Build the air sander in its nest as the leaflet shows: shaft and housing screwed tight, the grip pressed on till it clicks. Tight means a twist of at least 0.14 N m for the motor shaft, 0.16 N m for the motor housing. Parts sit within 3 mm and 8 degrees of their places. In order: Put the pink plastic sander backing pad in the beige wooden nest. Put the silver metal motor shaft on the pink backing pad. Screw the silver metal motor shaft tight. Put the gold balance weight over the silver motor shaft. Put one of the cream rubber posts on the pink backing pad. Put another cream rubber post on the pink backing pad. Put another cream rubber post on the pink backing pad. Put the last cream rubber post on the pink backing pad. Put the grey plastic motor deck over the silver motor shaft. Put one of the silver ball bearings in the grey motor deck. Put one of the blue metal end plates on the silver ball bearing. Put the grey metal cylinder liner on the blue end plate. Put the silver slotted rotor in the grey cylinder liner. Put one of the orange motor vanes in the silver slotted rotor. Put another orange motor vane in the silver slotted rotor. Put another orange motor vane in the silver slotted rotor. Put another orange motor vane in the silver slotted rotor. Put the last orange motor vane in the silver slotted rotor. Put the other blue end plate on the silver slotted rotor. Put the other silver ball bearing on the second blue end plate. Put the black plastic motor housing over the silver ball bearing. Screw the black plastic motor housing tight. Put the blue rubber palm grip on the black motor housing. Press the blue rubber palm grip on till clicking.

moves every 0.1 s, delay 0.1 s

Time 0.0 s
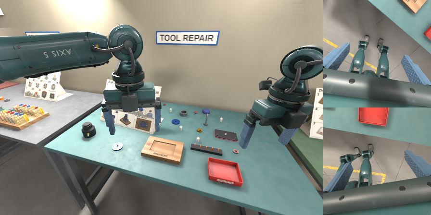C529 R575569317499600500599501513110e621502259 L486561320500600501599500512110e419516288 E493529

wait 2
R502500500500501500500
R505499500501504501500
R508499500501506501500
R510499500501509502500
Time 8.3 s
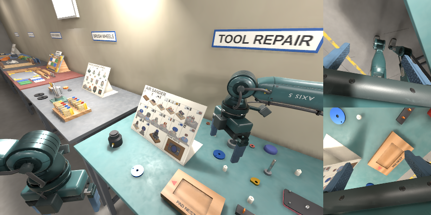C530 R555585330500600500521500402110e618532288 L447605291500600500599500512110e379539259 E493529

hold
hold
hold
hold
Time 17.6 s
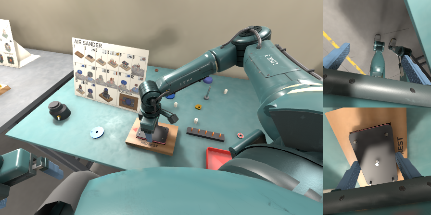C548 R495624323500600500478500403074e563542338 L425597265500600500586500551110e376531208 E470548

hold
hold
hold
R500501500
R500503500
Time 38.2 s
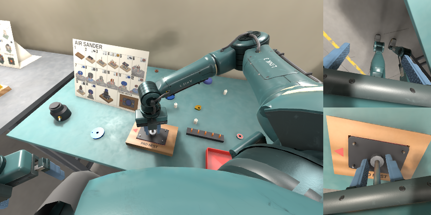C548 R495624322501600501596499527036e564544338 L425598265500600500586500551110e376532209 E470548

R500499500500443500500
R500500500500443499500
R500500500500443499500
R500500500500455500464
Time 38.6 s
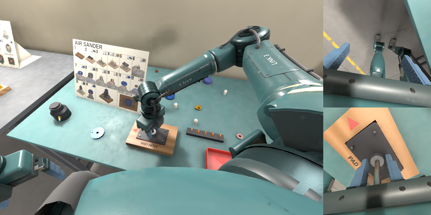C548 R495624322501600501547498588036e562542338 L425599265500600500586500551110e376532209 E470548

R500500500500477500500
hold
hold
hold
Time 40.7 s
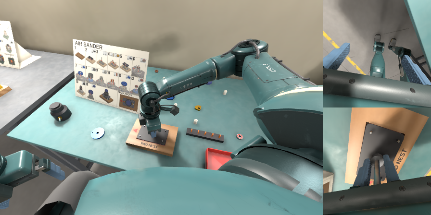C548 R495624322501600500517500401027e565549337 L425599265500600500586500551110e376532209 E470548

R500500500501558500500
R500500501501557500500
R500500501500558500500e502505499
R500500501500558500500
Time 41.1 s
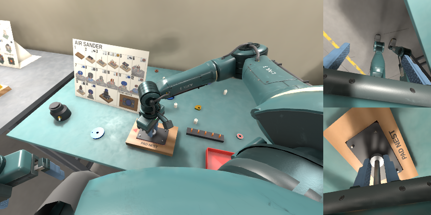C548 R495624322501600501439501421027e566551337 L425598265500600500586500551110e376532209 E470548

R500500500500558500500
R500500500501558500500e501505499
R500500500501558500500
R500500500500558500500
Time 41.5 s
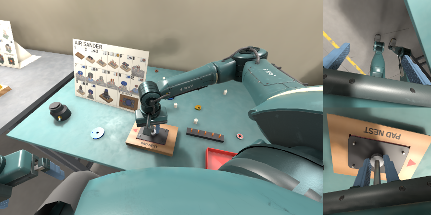C548 R495624322501600501400501491027e567554336 L425598265500600500586500551110e376532209 E470548

R500500500500558500500
R500500500500558500500e501505499
R500500500500546500500
R500500500500523500500
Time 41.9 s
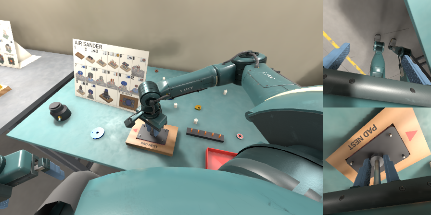C548 R495624322501600501426500567027e567556336 L425598265500600500586500551110e376532209 E470548

hold
hold
R500500500500500500510
R500500500500500500509
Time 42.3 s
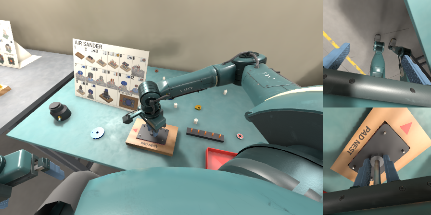C548 R495624322501600501434500575027e567557335 L425598265500600500586500551110e376532209 E470548

hold
hold
R500500500500496500500
R500500500500477500500
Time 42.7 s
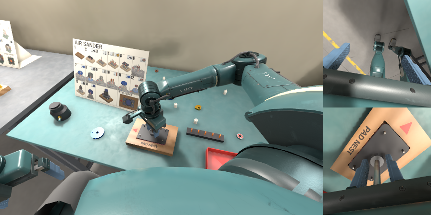C548 R495624322501600501433500575036e567557335 L425598265500600500586500551110e376532209 E470548

R500500500500457500500
R500500500500445500500
R500500500500443500500e498491502
R500500500500442500500
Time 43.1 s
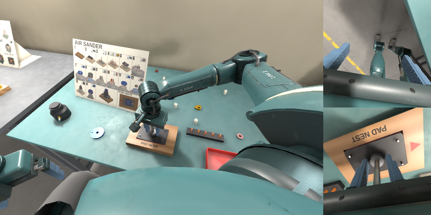C548 R495624322501600501405501533036e567556336 L425598265500600500586500551110e376532209 E470548

R499500500500442500500
R500500500500442499500
R500500500500443499500
R500500500500443500500e498491502
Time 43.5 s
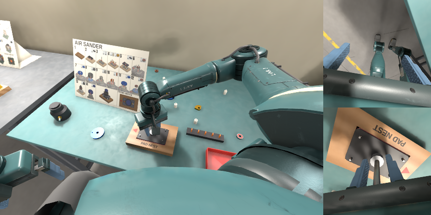C548 R495624323501600501417502444036e566553337 L425598265500600500586500551110e376532209 E470548

R500500500500442500500
R500500500500442500500
R500500499500443500500
R500500500500443500500
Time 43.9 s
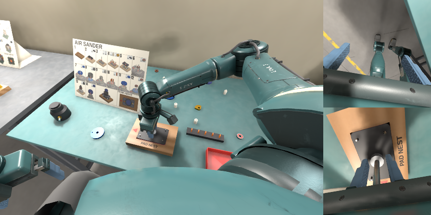C548 R495624322501600501485501401036e565550337 L425598265500600500586500551110e376532209 E470548

R500500500500442499500
R500500500500442499500e497490502
R500500500499443500500
R500500500499443500500
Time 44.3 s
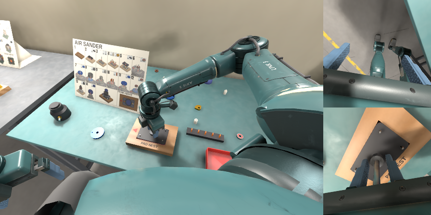C548 R495624322501600501562500422036e565547338 L425598265500600500586500551110e376532209 E470548

R500500500500442500500
R500500500500442500500
R500500500500442500500
R500500500500443499500e495493501
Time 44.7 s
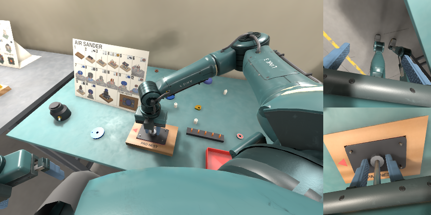C548 R495624323501600501600499493036e564545338 L425598265500600500586500551110e376532209 E470548

R500500499500443499500
R500500500500442500500
R501500500500442500500
R500500500500443500500e498492501
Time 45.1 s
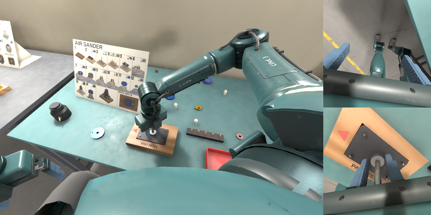C548 R495624322501600501573499568036e563543338 L425599265500600500586500551110e376532209 E470548

R500500500500446500500
R500500500500466500500
R500500500500487500500
R500500500
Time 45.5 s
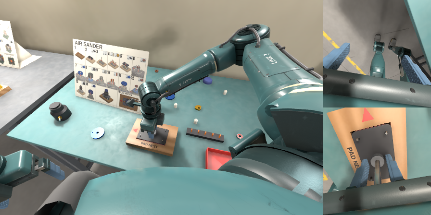C548 R495624322501600501522499597036e562541338 L425599265500600500586500551110e376532209 E470548

R500500500500500500464
hold
hold
hold
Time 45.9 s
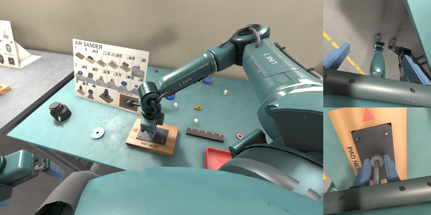C548 R495624322501600501520499598027e562541338 L425599265500600500586500551110e376532209 E470548

R500500500500504500500
R500500500500523500500
R500500500500544500500
R500500500500555500500
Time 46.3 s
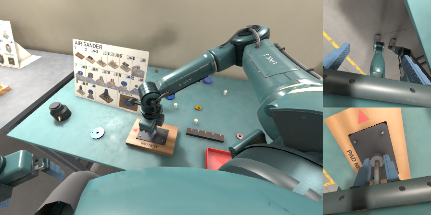C548 R495624322501600501541499591027e562541338 L425599265500600500586500551110e376532209 E470548

R500500500500557500500e502503500
R500500500500558500500
R500500500500558500500
R500500500500558500500
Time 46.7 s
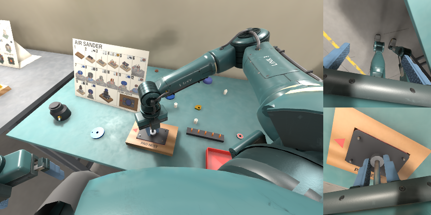C548 R495624322501600501594499533027e563543338 L425598265500600500586500551110e376532209 E470548

R500500500500558500500e501505499
R500500500500558500500
R500500500500558500500
R500500500500558500500e503504500
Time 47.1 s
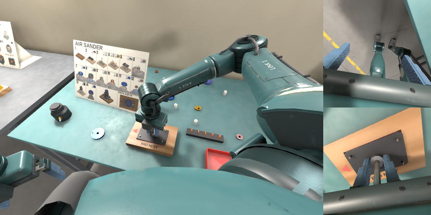C548 R495625322501600501588499453027e564547338 L425599265500600500586500551110e376532209 E470548

R500500500500558500500
R500500500501558500500
R500500500501558500500
R500500500500558501500
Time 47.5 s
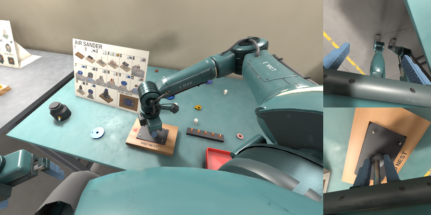C548 R495624322502600501525500403027e565548338 L425598265500600500586500551110e376532209 E470548

R500500500500558501500e503504499
R500500500501558500500
R500500500501558500500
R500500501500558500500
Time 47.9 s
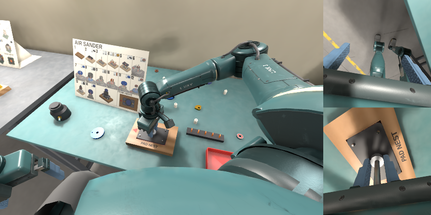C548 R495624322501600501446501416027e566550337 L425598265500600500586500551110e376532209 E470548

R500500501500558500500
R500500500500558500500e502505499
R500500500501558500500
R500500500500558500500
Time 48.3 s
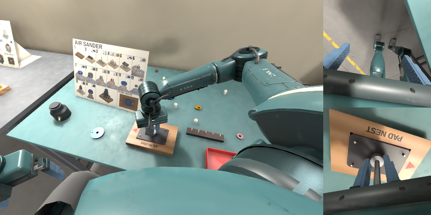C548 R495624322501600501401501484027e567554336 L425598265500600500586500551110e376532209 E470548

R500500500500558500500
R500500500500558500500e501504499
R500500500500554500500
R500500500500535500500
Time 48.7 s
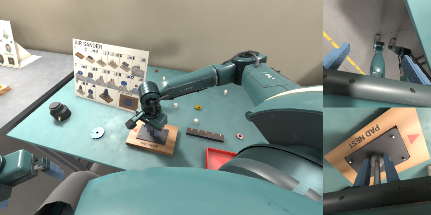C548 R495624322501600501421501561027e567556336 L425598265500600500586500551110e376532209 E470548

hold
hold
hold
R500500501500500500510
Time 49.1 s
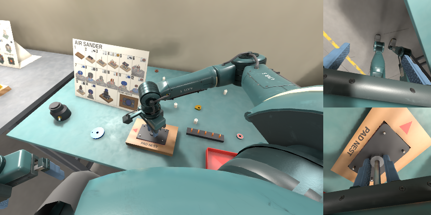C548 R495624322501600500435500576027e568557335 L425598265500600500586500551110e376532209 E470548

R500500501500500500509
hold
hold
R500500499500488500500
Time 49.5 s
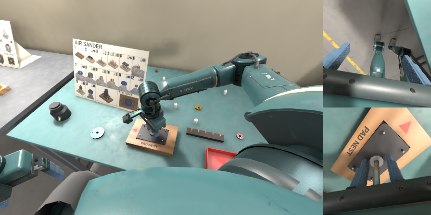C548 R495624323501600500435500576036e568557335 L425598265500600500586500551110e376532209 E470548

R500499499500466500500
R500499500500449500500
R500500500500443500500
R500500500500442500500e497491502
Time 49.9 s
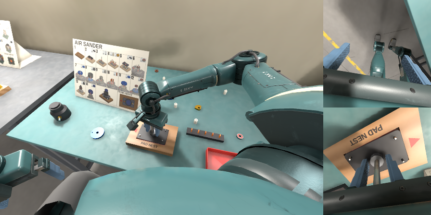C548 R495624323501600501406501535036e567556336 L425598265500600500586500551110e376532209 E470548

R500500500500442500500
R500500500500442500500
R500500500500442499500
R500500500500442500500e497491502
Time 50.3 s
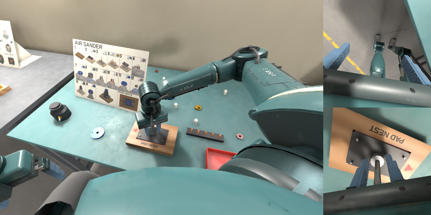C548 R495624323501600501411501455036e567553336 L425599265500600500586500551110e376532209 E470548

R500500500500442500500
R500500500500442500500
R500500500500442500500
R500500500500443500500
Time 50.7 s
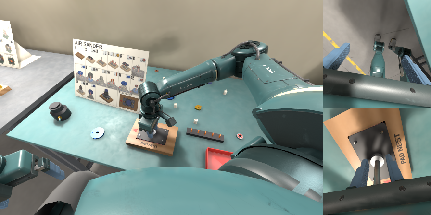C548 R495624322501600501473501404036e566550337 L425598265500600500586500551110e376532209 E470548

R500500500500442500500
R500500500500442500500e497492501
R500500500500442499500
R500500500500443499500
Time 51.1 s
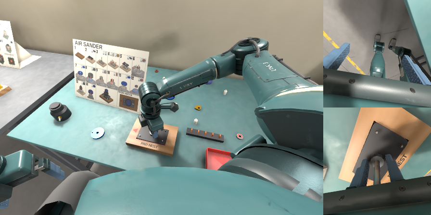C548 R495625323501600501553500415036e565548337 L425599265500600500586500551110e376532209 E470548

R500500499500443500500
R500499500500442500500
R500500500500442500500e497493501
R500500500500442499500
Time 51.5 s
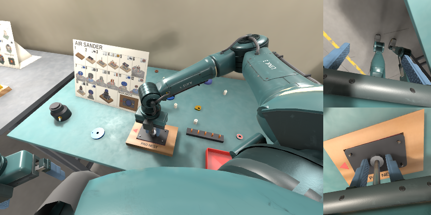C548 R495625322501600501598499482036e564546338 L425599265500600500586500551110e376532209 E470548

R500500500500442499500
R500500500499442500500
R500500500499442500500
R500500500500443500500e497491501
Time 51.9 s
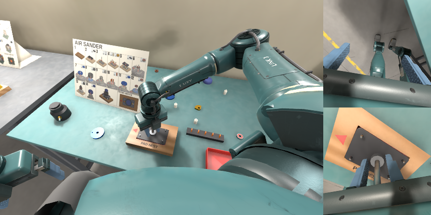C548 R495624322501600501580499560036e563543338 L425598265500600500586500551110e376532209 E470548

R500500500500442500500
R500500500500454500500
R500500500500476500500
hold
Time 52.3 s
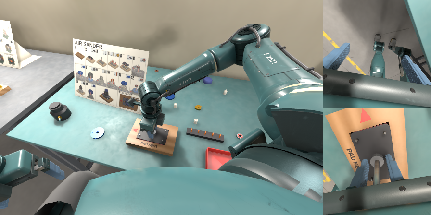C548 R495624323501600501522499598036e562540338 L425598265500600500586500551110e376532209 E470548

hold
R500500500500500499464
hold
hold
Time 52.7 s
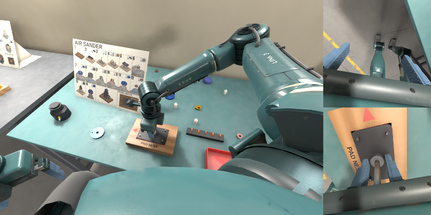C548 R495624322501600501520499598029e562540338 L425598265500600500586500551110e376532209 E470548

hold
hold
hold
R500500500500513500500
R500500500500535500500
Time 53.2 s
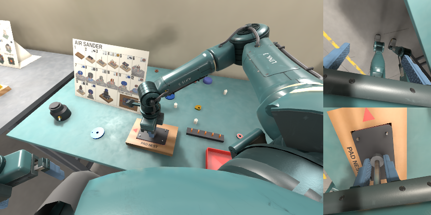C548 R495624323502600501521499598027e562540338 L425598265500600500586500551110e376532209 E470548

R500500500500551501500
R500500500501557501500
R500500500501558500500e501502500
R500500500500558500500
